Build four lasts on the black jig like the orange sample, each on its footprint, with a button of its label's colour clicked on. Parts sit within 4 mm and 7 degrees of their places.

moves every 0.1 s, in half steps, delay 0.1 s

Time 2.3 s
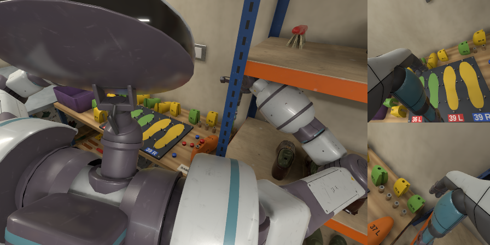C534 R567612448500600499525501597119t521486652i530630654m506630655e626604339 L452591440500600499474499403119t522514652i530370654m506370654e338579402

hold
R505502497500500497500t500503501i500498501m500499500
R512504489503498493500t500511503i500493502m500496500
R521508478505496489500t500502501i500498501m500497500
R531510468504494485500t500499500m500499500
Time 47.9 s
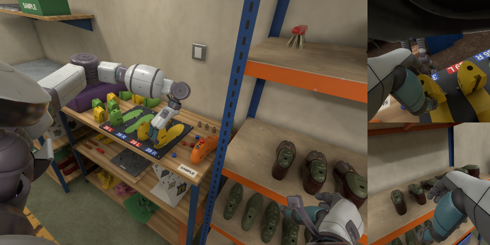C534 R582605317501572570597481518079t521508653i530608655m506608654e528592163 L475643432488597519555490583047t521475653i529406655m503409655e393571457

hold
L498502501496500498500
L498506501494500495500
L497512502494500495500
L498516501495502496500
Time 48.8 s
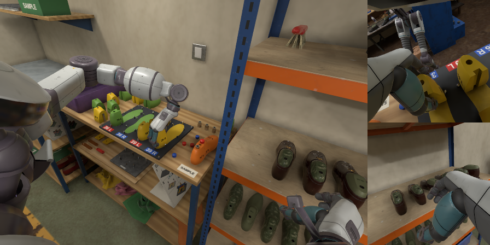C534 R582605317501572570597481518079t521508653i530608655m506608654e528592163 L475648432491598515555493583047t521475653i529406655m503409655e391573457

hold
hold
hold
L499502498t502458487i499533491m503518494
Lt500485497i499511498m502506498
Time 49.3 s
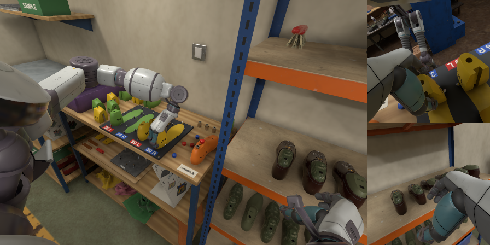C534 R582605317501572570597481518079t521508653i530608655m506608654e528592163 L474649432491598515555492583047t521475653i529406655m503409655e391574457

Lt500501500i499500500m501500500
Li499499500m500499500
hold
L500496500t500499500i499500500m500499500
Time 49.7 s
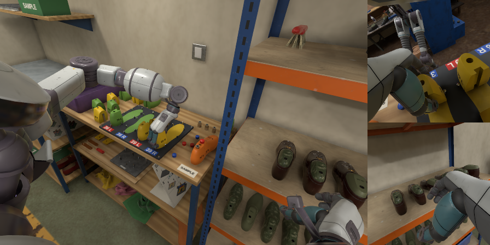C534 R582605317501572570597481518079t521508653i530608655m506608654e528592163 L474650431491598515556492583052t521478653i530404655m503408655e391574457

L500478500t500501500i500498500m500497500e500486500
L500454500500498500500t500506500i500495500m501493500e493478500
L499424506500496500500t500509499i500491499m502490499e487470499
L495404518499492498500t500503500i500497500m502497500e477468499
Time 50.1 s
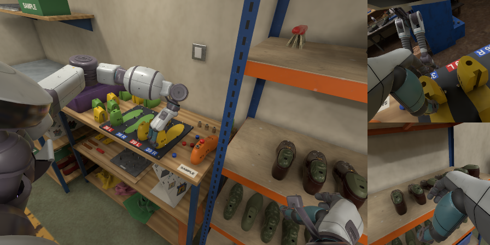C534 R582606317501572569597481518079t521508653i530608655m506608654e528593163 L474646432491598515555492583058t521480653i529401655m503404655e390572457

L488402550498482497500t500502500i500498500m502498500e460472499
L480418580498470494500t500502500i500498500m501498500e447486498
L477446606496458491500i501498500m501498500e439494496
L472474620498452490500m500498500e436502496
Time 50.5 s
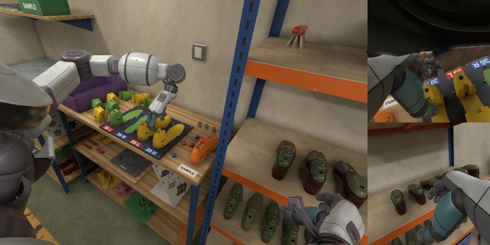C534 R582605317501572570597481518079t521508653i530608655m506608654e528593163 L473627440492599513545492589069t521486653i529395655m505398655e383567457

L470494628499450488500e441508495
L470498628501450487500t500502501m500498500e445510495
L472500627501450487500i500501500e455510495
L471502625504450488500e462508495
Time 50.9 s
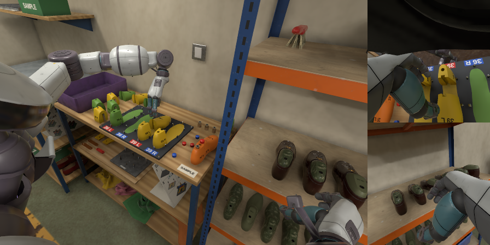C534 R582605317501572570597481518079t521508653i530608655m506608654e528593163 L467623465496600509511492599073t521488653i530394655m506396655e371568456

L471502625505450489500t500501500i499500500m500499500e468506496
L471502625506450488500t501502500i500498500m500498500e475506496
L472502627508450487500e479504498
L472504627509450489500t500502500i500498500m500498500e486504498
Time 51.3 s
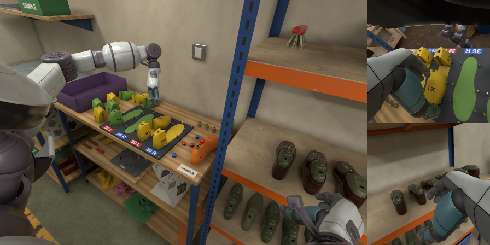C534 R582605317501572570597481518079t521508653i530608655m506608654e528593163 L462623491501600510475491596075t521490654i530394655m506394654e365569455

L472502627510448490500m500498500e494500499
L472502624510450490500t500502500i500498500m500498500
L472502624511450492500
L474508620511452492500t500502500m500498500
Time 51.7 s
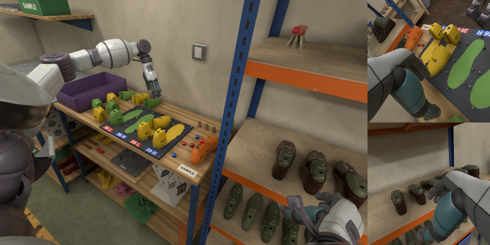C534 R582605317501572570597481518079t521508653i530608655m506608654e528593163 L455623520504599516439489579080t521492654i530392655m506392654e365570455

L480526604511458495500
L484546582509466496500e511510502
L492552547509480499500e505508504
L497544519
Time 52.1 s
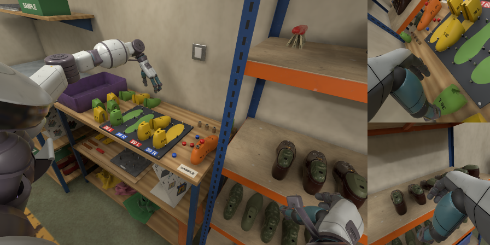C534 R582605317501572569597481518079t521508653i530608655m506608654e528593163 L451627538502598521421489560082t521493654i530391655m506390654e368571456

L501526502
hold
hold
L500500500500500500500
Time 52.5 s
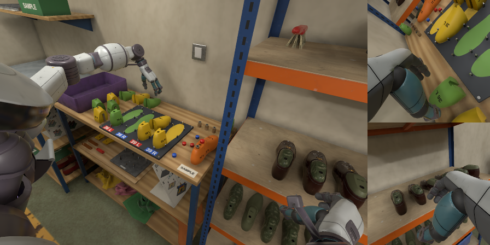C534 R582605317501572570597481518079t521508653i530608655m506608654e528593163 L451633540501597524419487557082t521493654i530391655m506390654e368573456

L500504500
L501520502
L501540502
L498566501
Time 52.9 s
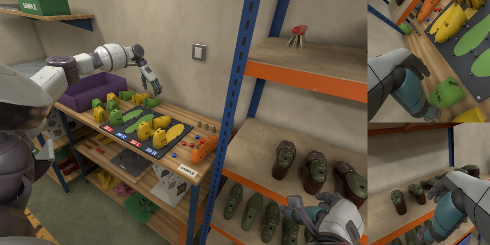C534 R582605317501572570597481518079t521508653i530608655m506608654e528593163 L451635540501597524419487557082t521493654i530391655m506390654e368573456

L498584501m500501500
L498582501502500499500t500497500i500501500
L500568500t500488500i500507500m500504500e503516500
L500544500t500499500i500501500m500501500
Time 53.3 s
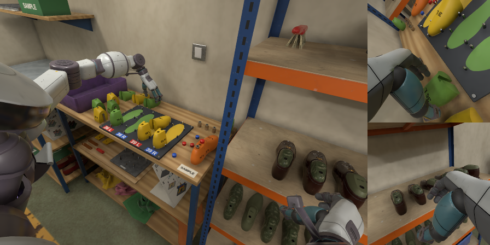C534 R582605317501572569597481518079t521508653i530608655m506608654e528593163 L451650541501597524419487557082t521493654i530391655m506391654e369579456

L500524500
L499510498
hold
hold
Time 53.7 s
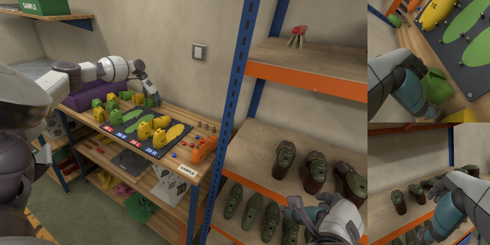C534 R582605317501572570597481518079t521508653i530608655m506608654e528593163 L451656541502597524419487557078t521491654i530393655m506392654e369580456

Li500501500m500502500
Lt500497500i500504500m500505500
Lm500505500
Lt500497500i500504500m500505500
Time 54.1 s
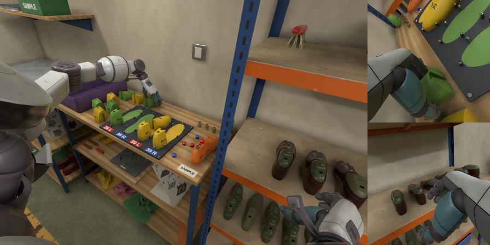C534 R582605317501572570597481518079t521508653i530608655m506608654e528593163 L451656540502597524419487557075t521490654i530394655m506395654e369580456

Lt500497500i500499500m500505500
Lt500497500m500505500
Lt500501500i500500499m500501500
Lt501480498i500514499m500506499
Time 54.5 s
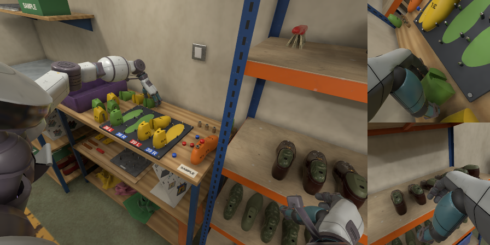C534 R582605317501572570597481518079t521508653i530608655m506608654e528593163 L451656540502597524419487557071t521488654i530394655m506399655e369580456

Lt503459492i499528496m500513497
Lt505445484i499535493m501519495
Lt504447485
Lt505445482i500539491m501523494
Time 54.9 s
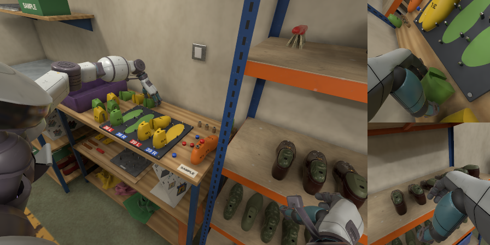C534 R582605317501572570597481518079t521508653i530608655m506608654e528593163 L451656541502597524419487557065t522484653i530398654m505400654e369580456

hold
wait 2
L499482498
L495462493
L483444473
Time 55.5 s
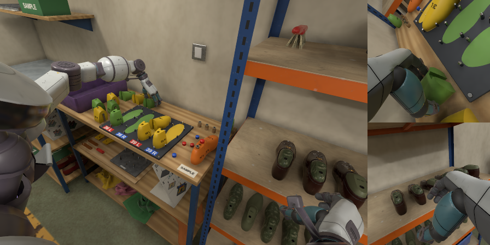C534 R582605317501572570597481518079t521508653i530608655m506608654e528593163 L450655540502597524419487557064t522484653i531398654m506401654e369580456

L466440448
L448456422
L436480405
L432498399
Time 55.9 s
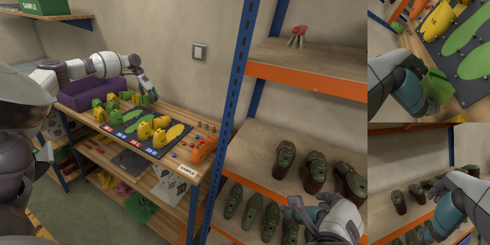C534 R582605317501572570597481518079t521508653i530608655m506608654e528593163 L445645531501597525419486557064t522484653i531398654m506401654e353577452

L435500399
L440500408t503445483
L448498419497502500500
L463498440
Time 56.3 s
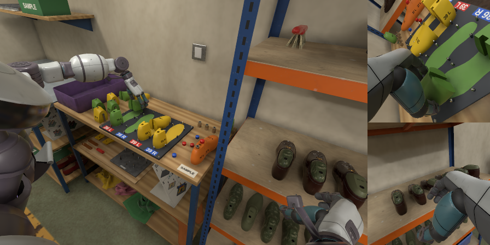C534 R582605317501572570597481518079t521508653i530608655m506608654e528593163 L431645512502597526419486557064t522484653i531398654m506401654e329578442

L475498461e467506477
L489500481e486506488
L495500493e497504495
Le503500500
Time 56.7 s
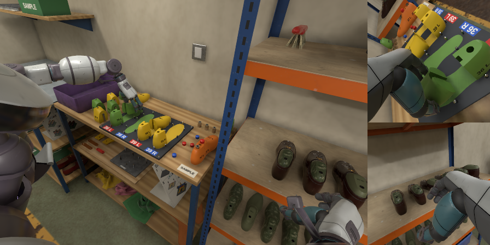C534 R582606317501572570597481518079t521508653i530608655m506608654e528593163 L426645502502597525419487558064t522484653i531399654m506401654e320578437

hold
hold
L499512498
L499526498502498499500
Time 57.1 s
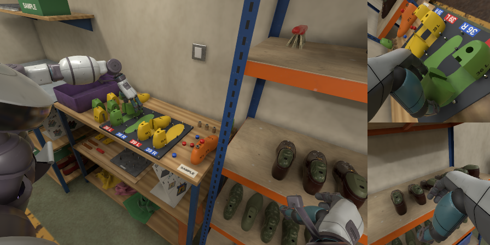C534 R582605317501572570597481518079t521508653i530608655m506608654e528593163 L426645502502597524419487558064t522484653i531399654m506401654e321578437

L499532498
L500526500
L500520500
L500516500
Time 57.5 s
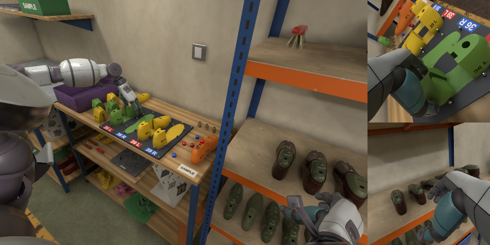C534 R582605317501572570597481518079t521508653i530608655m506608654e528593163 L425651502502597525419487557064t522484653i531399654m506401654e320579437

hold
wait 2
L500502500t502457490i499530495m501517497
Lt500485498i499510499m500506499
Lt500501500i500499500m499500500
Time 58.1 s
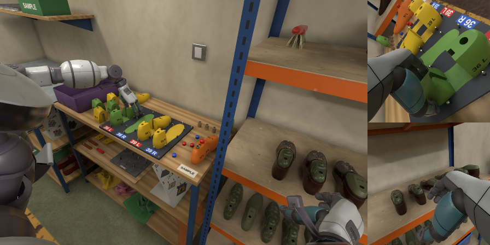C534 R582605317501572570597481518079t521508653i530608655m506608654e528593163 L425653502502597525419487557065t522485653i531398654m506400655e321579437

L500504500m500499500
L500502500t500499500i500499500
L500496500t500499500i500499500m500499500
L500480500t500501500i500497500m500497500
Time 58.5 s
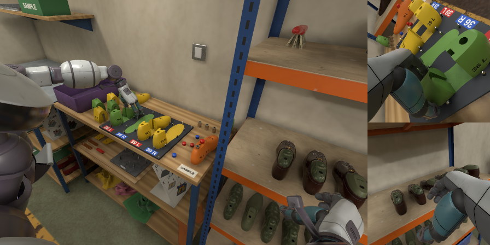C534 R582605317501572570597481518079t521508653i530608655m506608654e528593163 L425653502502597525419487557070t522488653i530397654m506399655e321579437

L501458502t500505500i500493500m500492500
L502432513t500507500i500491500m500490500
L503416532t500502500i500496500m500496500
L504426565t500502500i499497500m500497500
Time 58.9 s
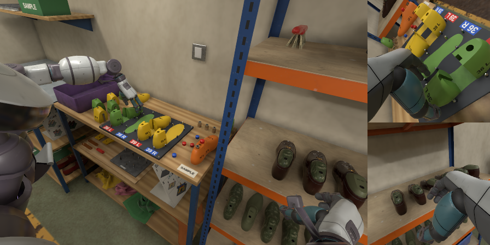C534 R582605317501572570597481518079t521508653i530608655m506608654e528593163 L426643504503597525419487557083t522493653i531388654m505390655e320578437

L506448596498498501500i499498500m500498500
L508474616m500499500
Re500498500 L508492624t500502500i500499500m500499500e598484549
L509502625501498502500i500501500m501500500
